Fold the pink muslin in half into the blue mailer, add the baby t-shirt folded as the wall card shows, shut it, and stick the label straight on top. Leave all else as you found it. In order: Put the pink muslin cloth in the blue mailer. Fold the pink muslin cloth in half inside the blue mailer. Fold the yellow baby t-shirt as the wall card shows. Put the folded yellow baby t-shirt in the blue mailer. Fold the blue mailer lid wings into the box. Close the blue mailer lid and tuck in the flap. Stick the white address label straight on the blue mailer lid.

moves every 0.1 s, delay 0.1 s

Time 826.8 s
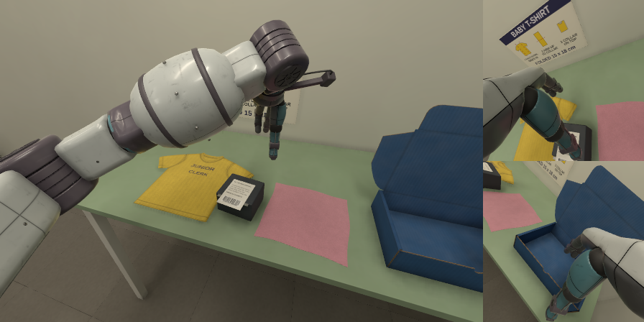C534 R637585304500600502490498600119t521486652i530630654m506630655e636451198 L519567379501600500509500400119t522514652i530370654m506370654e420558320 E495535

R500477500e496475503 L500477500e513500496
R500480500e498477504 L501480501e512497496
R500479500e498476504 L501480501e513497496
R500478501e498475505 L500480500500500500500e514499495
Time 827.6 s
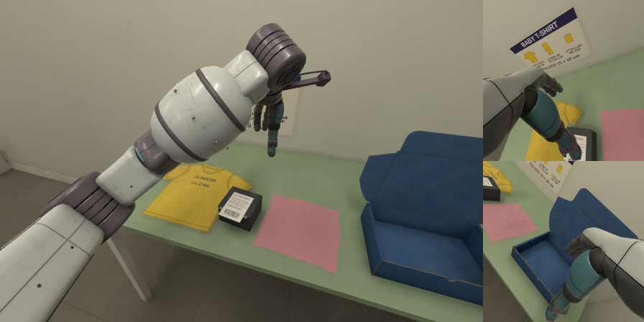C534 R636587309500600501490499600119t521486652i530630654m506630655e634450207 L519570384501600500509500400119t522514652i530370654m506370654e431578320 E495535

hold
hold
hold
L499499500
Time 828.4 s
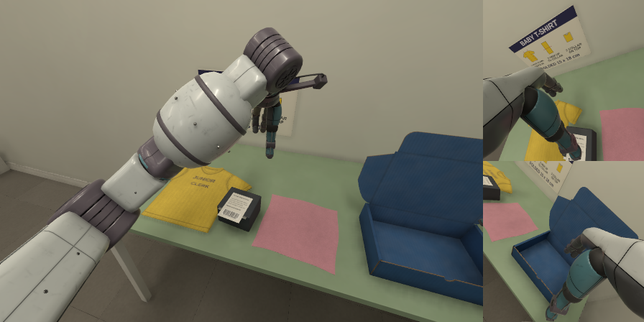C535 R636588309500600501490499600119t521486652i530630654m506630655e634450207 L516571384501600500510500401119t522514652i530370654m506370654e431580319 E495535

L483498503500498501500 B497496490
L479500504500497501500 B496495488
L477500505500497500500 B495494486
L473500505500497500500 B495493485
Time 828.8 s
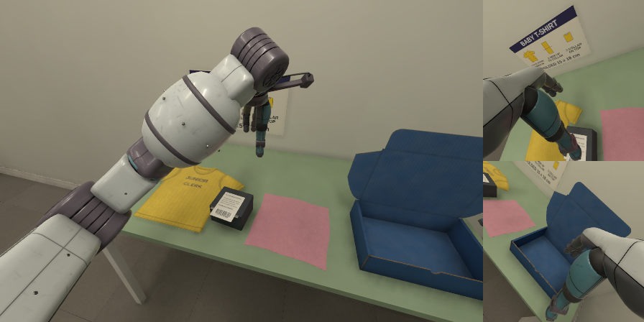C534 R636588309500600501490499600119t521486652i530630654m506630655e634450207 L508571386500600500514500401119t522514652i530370654m506370654e425580317 E495535

L469499505500497500500 B494493483
L467500505500496500500 B494492481
L464500505500496500500e475500493 B493492480
L462499505500496500500e473499492 B493491479
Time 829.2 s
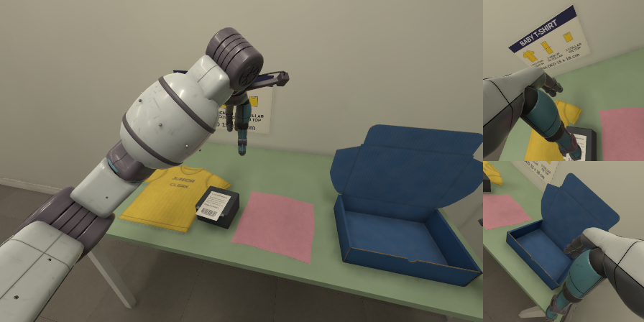C534 R636587309500600501490499600119t521486652i530630654m506630655e634450207 L494571388501600500519500402119t522514652i530370654m506370654e416581315 E495535

L460499505500495500500e473500491 B492491478
L458500504500495500500 B492490477
L457501503500495501500 B492490476
L456500502500495501500 B491490475
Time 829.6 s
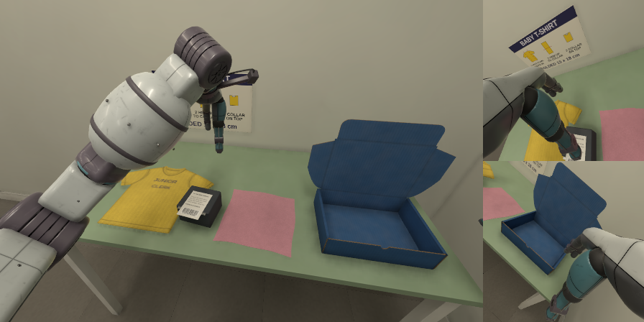C534 R636587309500600501490499600119t521486652i530630654m506630655e633450208 L479570389501600500524500403119t522514652i530370654m506370654e406581311 E495535

L456499502500495500500 B491490475
L455499501500495500500 B491490475
L455500500500495500500e472498485 B492490475
L456501500500496500500 B492490475
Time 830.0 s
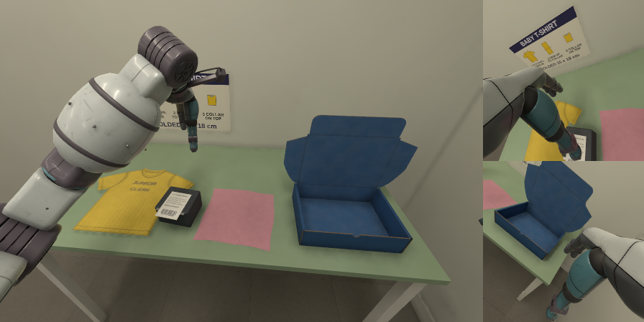C534 R636587309500600501490499600119t521486652i530630654m506630655e634450207 L458571390501600500532500405119t522514652i530370654m506370654e394582304 E495535

L457500500500496500500 B492490476
L458500498500495501500 B492490477
L460499497500495501500 B492491477
L462500497500496500500 B492491478
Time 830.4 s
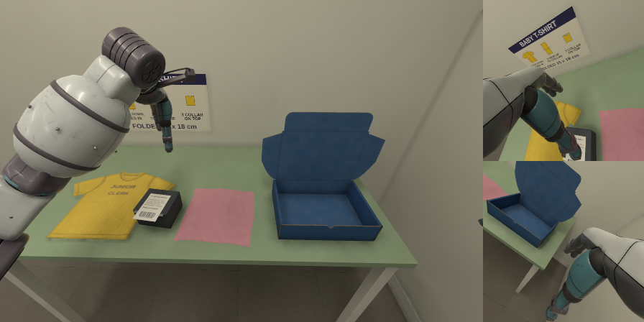C534 R636587309500600501490499600119t521486652i530630654m506630655e633450208 L443570389500600500538500407119t522514652i530370654m506370654e385582298 E495535

R500500500 L464500497500496500500e479498485 B493492480
L466500497500496500500e480496486 B494492482
L469500497500497500500 B494493483
L472501497500497500500 B494493484
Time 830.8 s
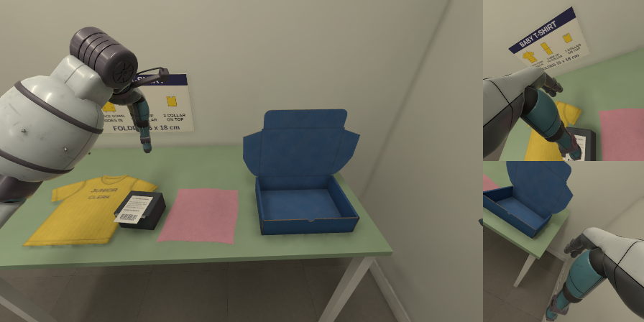C534 R636587309500600501490499600119t521486652i530630654m506630655e634450207 L427571387501600500543500410119t522514652i530370654m506370654e376582291 E495535

L475499496500497500500 B495494486
L479499496 B496495488
L483500498500498500500 B497496490
L486501499 B497497492
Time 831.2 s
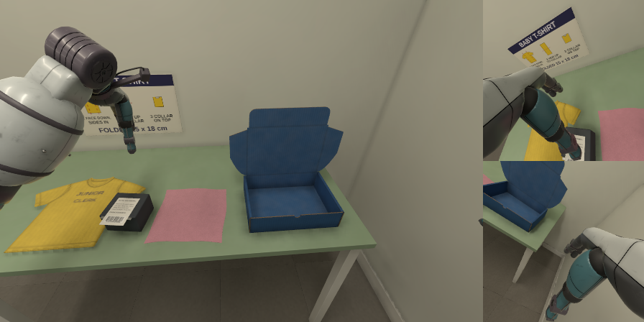C534 R636587309500600501490499600119t521486652i530630654m506630655e634450207 L418570386501600500546500411119t522514652i530370654m506370654e371582287 E495535

L490501499 B498498494
L494500499500499501500
B500499499
hold
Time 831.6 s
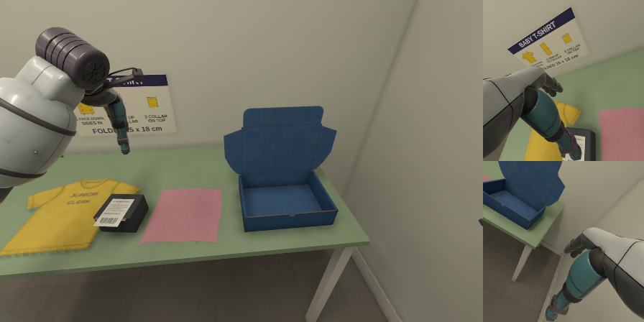C534 R636587309500600501490499600119t521486652i530630654m506630655e634450207 L415570385500600500547500412119t522514652i530370654m506370654e370582286 E495535

hold
L500500500
hold
hold
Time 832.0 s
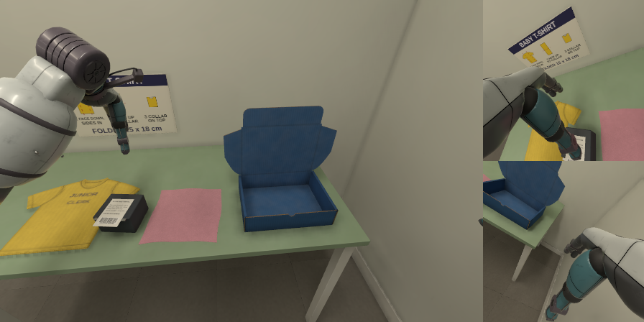C534 R636587309500600501490499600119t521486652i530630654m506630655e634450207 L414570385500600500547500412119t522514652i530370654m506370654e370582286 E495535

hold
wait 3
R499501501500500501500
R497503503501501502500
R496504504
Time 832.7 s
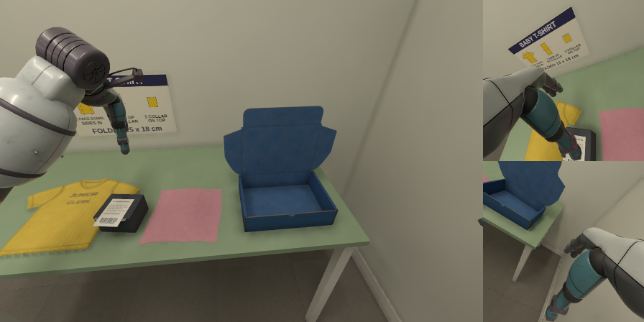C534 R636588309499600501490499600119t521486652i530630654m506630655e634450207 L415570385500600500547500412119t522514652i530370654m506370654e370582286 E495535

R496504504502501502500
R495505505502502503500
R494506506502502504500
R492507507502502504500
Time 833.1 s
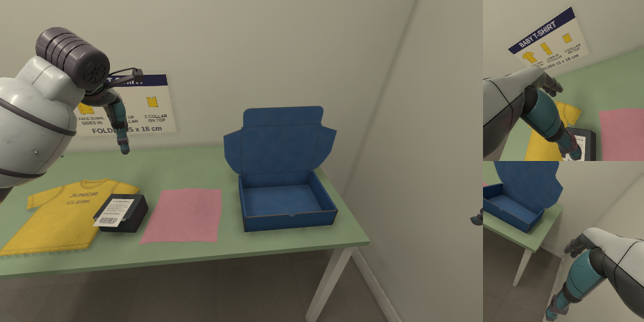C534 R634590311496600503493496600119t521486652i530630654m506630655e638453206 L415570385500600500547500412119t522514652i530370654m506370654e370582286 E495535

R491507509503502505500
R489508510503503505500
R489508511503503506500
R487508511503503506500
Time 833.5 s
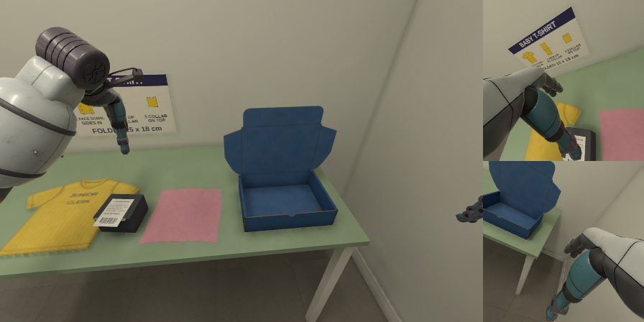C534 R628593315488599508497492600119t521486652i530630654m506630655e646462206 L415570385500600500547500412119t522514652i530370654m506370654e370582286 E495535

R485508513503503507500
R483508514504503507500
R482509515504503508500
R480508515504503509500
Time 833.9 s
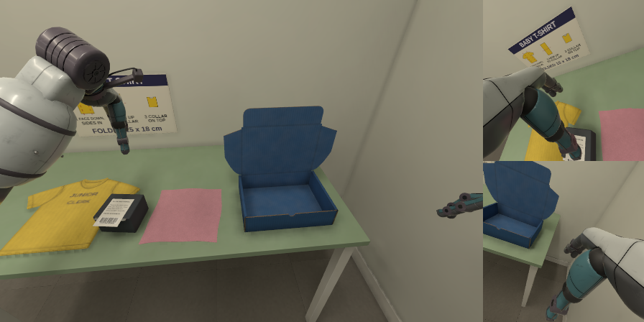C534 R621596321478597513503487599119t521486652i530630654m506630655e655472206 L415570385500600500547500412119t522514652i530370654m506370654e370582286 E495535

R479508516504503509500
R476507517504504509500e520532506
R474506518503504510500e519533509
R472504520503503510500e519536509
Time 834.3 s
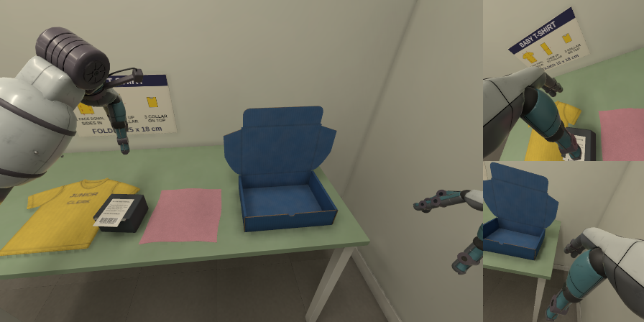C534 R611599329466592519510484598119t521486652i530630654m506630655e663486209 L415570385500600500547500412119t522514652i530370654m506370654e370582286 E495535

R471504520504503510500e519541510
R469503519504503511500
R467501520504503511500
R466500520503503511500
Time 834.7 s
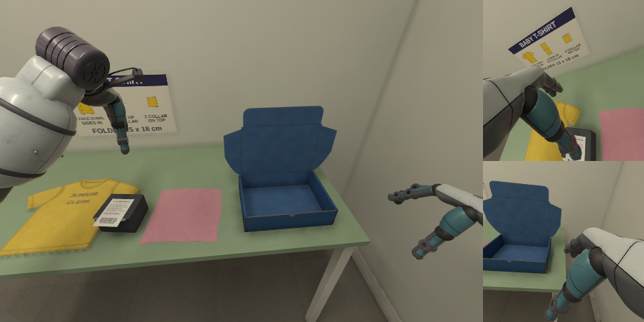C534 R599600336454586524516481597119t521486652i530630654m506630655e668498212 L414570385500600500547500412119t522514652i530370654m506370654e370582286 E495535

R466499521503503510500
R467498522504503509500
R469498523504503507500e509546522
R471499523503503505500e508546522
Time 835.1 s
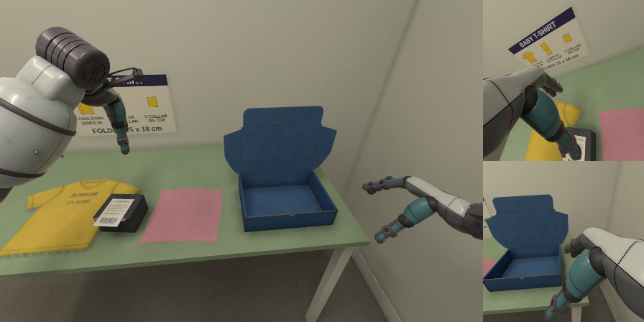C534 R585599345444577530523480595119t521486652i530630654m506630655e674516220 L415570385500600500547500412119t522514652i530370654m506370654e370581286 E495535

R471500522503503504500e504545526
R471500522503503503500e501543529
R470499521502503501500
R470499520501503500500
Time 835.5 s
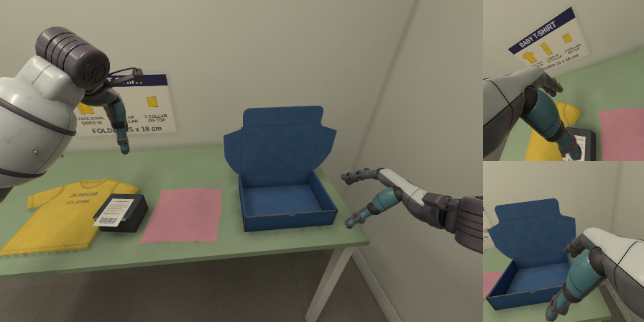C534 R572599354442573535528478594119t521486652i530630654m506630655e676534231 L415570385500600500547500412119t522514652i530370654m506370654e370582286 E495535

R469500519501502499500
R470500518500502497500e491537536
R469501516499501496500e488534538
R467500514499500495500e486531539
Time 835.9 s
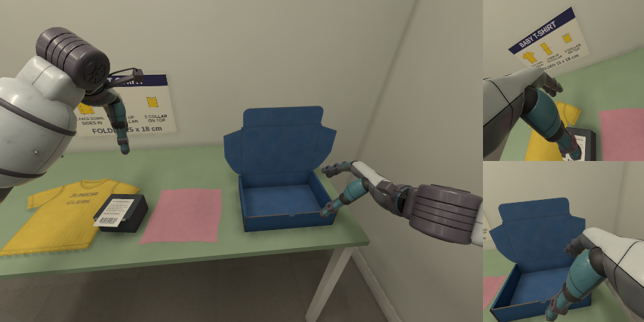C534 R560599362445575536530477593119t521486652i530630654m506630655e673551245 L415570385500600500547500412119t522514652i530370654m506370654e370582286 E495535

R466501511499500494500e484528540
R466498509498499494500
R465498507498498494500
R465497505498498493500
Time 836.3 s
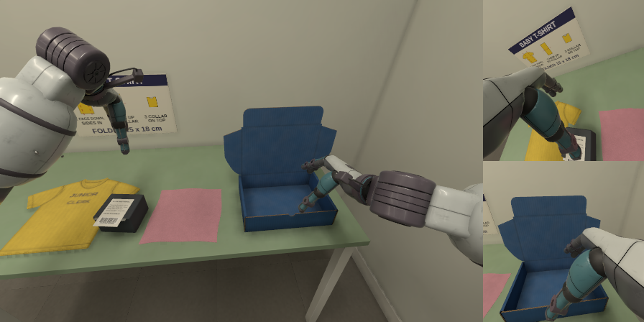C534 R544599367451581533526477594119t521486652i530630654m506630655e664565265 L415570385500600500547500412119t522514652i530370654m506370654e370582286 E495535

R465497503497497493500
R465496501497497493500
R465495499497496492500e474510539
R466494497497496492500
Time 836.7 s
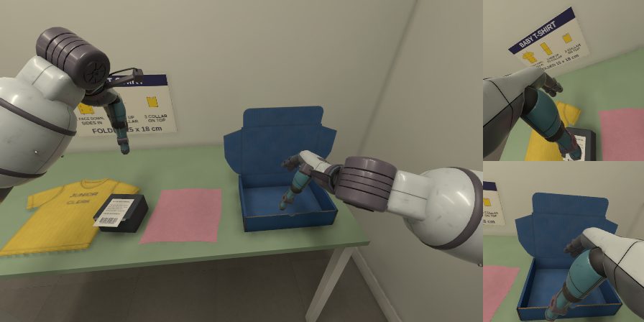C534 R530598367459587528519479596119t521486652i530630654m506630655e653572281 L415570385500600500547500412119t522514652i530370654m506370654e370582286 E495535

R467493496498495492500
R468493494498495491500
R470492492498495491500
R472492491498494491500
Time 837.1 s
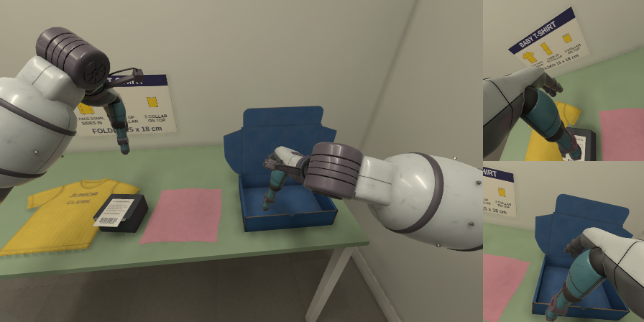C534 R517595364468592523510480597119t521486652i530630654m506630655e642574296 L415570385500600500547500412119t522514652i530370654m506370654e370581286 E495535

R474492490498494492500
R475492490498495492500
R477492490498495492500
R479492490498495492500e473498523
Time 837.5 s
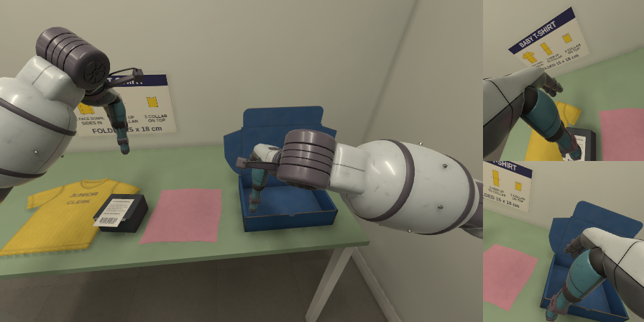C534 R507592359478596518500482598119t521486652i530630654m506630655e631573307 L415570385500600500547500412119t522514652i530370654m506370654e370582286 E495535

R481492490498495492500e475499520
R482493490499495493500e476498518
R485492491499495493500e479497516
R487493491499496493500e481497515
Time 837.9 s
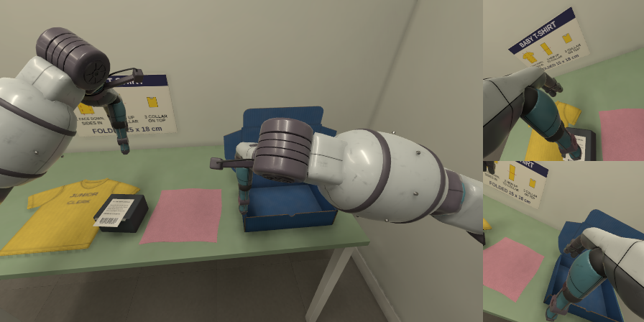C534 R500589355487598515491484598119t521486652i530630654m506630655e621573314 L415571385500600500547500412119t522514652i530370654m506370654e370582286 E495535

R488494491499497494500
R489495492500497495500
R491495493500497496500
R493496494500497496500
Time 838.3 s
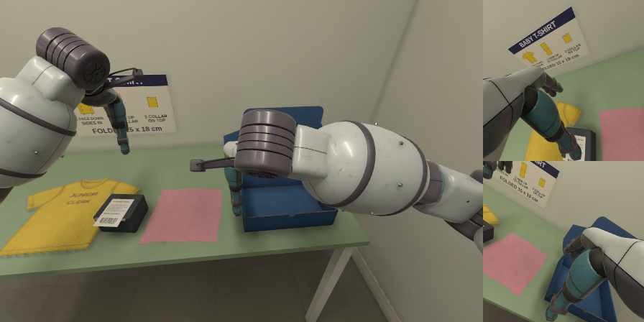C534 R496587352494599514486485598119t521486652i530630654m506630655e614571319 L415571385500600500547500412119t522514652i530370654m506370654e370582286 E495535

R494497495499498497500
R495497497499499497500
R497498498500499498500
hold
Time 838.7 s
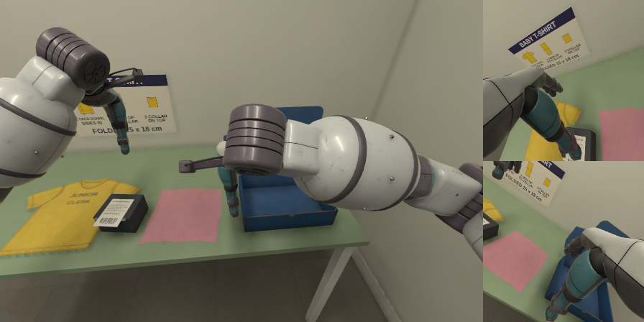C534 R494585350498599514483486598119t521486652i530630654m506630655e611569321 L415571385500600500547500412119t522514652i530370654m506370654e370582286 E495535

R500500499
hold
hold
L500501500
R498502504t500503501i500497501m500496500 L501504499500502500500t500497501i500503501m500504500
